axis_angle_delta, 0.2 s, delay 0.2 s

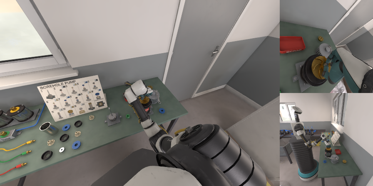R 439 -359 171, 0 0 -100, 44 -90 0, 0, tips 18 36 105, 19 58 107, 7 43 71, -10 40 63, -21 39 57. Base. Head -35 45. Camera 61 -51 716, 57 -40 -71, -57 -82 0

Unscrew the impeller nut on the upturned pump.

position: 0.2 -0.1 0.1; rotation: 0.00 0.00 1.00 34.6; thumb: 0.1 0.6 -0.3; index: 0.1 -0.8 -0.4; middle: 0.0 0.0 -0.5; ring: 0.0 0.0 -0.4; little: 0.1 0.0 -0.3
base: 0.0 0.0 0.0
